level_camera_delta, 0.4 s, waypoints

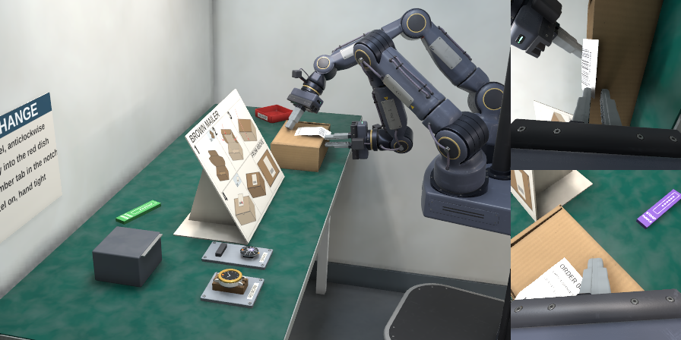R 115 670 1973, -52 75 -41, -62 0 79, 0. L 234 695 1898, -96 12 24, 11 99 -3, 13. Base. Camera 766, 0 39 92, 100 0 0

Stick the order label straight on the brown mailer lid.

R499502499500500500501 L498502498500500500499 B500500500
